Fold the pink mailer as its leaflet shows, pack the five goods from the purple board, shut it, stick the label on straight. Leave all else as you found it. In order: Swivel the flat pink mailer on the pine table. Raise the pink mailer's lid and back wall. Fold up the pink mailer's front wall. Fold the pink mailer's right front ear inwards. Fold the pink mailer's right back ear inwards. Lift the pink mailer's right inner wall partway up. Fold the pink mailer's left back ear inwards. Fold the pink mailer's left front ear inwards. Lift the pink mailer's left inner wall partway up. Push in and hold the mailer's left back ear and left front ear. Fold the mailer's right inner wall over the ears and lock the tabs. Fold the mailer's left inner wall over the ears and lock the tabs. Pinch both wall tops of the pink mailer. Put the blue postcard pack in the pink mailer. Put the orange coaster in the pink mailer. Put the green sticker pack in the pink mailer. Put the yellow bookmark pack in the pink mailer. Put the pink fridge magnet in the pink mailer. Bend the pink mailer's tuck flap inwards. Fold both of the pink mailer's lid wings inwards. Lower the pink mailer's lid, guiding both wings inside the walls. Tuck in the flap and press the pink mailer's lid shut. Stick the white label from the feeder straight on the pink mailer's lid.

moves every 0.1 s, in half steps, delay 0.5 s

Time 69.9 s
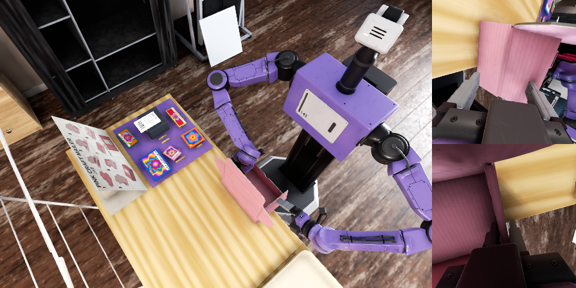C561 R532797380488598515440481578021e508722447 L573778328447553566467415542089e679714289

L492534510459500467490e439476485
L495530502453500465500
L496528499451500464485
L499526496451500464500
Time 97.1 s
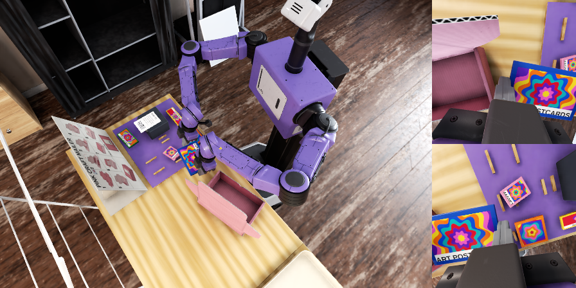C561 R473773399480598491453499588000e478718488 L492772363481598489453501588000e564698319

R506498494
hold
B500500502
B500500504
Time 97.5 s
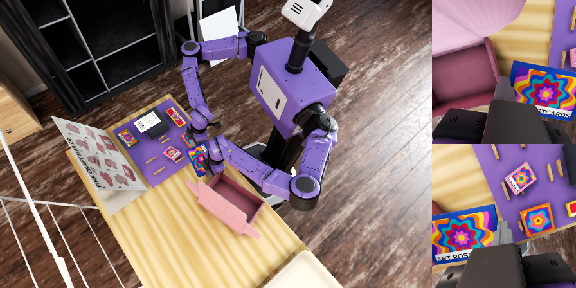C561 R480773398480598492455498589000e478716485 L498773361481598489454501589000e571698316

B500500507
B500500509
B500500512
B500500514
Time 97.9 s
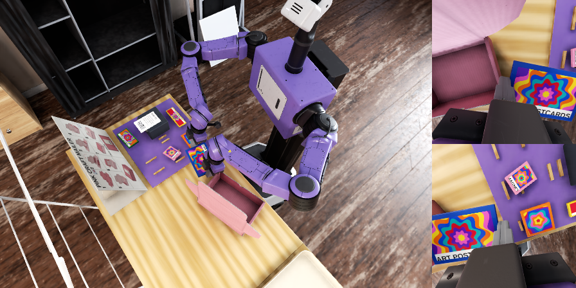C561 R480773398481598492455498589000e478716485 L499773361482598489454501589000e571698316

B500500516
B500500517
B500500518
B500500518
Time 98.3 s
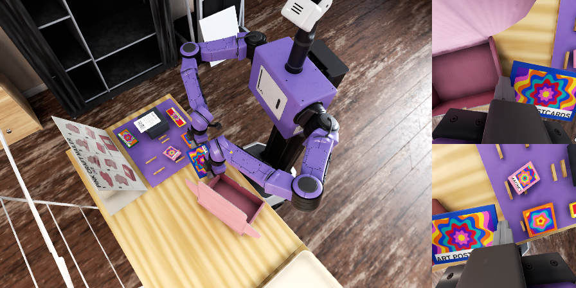C561 R481773396481598492453498588000e477716483 L500773360482598489452501588000e573698315

B500500517
B500500516
B500500516
B500500514
